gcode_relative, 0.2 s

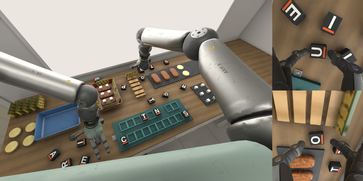R 686 -128 52, 4 2 -100, 90 44 5, 58, tips 0 -38 145, 23 102 129, 0 37 146, -23 100 131. L 290 188 35, -16 19 -97, 86 51 -5, 44, tips 0 32 145, 23 -101 131, 0 -30 147, -23 -103 129. Base. Camera 129 -9 638, 58 -8 -81, -13 -99 0

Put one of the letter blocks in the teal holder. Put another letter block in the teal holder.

T1 G91 G1 X0.0 Y0.0 Z0.0 A0.0 B0.0 C0.0 S58.4
T2 G91 G1 X0.0 Y-0.1 Z-7.0 A0.0 B0.0 C0.0 S25.2
T2 M100 (thumb) 0.0 -4.7 -0.9
T2 M100 (index) 0.0 1.4 0.9
T2 M100 (middle) 0.0 7.4 -1.9
T2 M100 (ring) 0.0 2.6 1.7
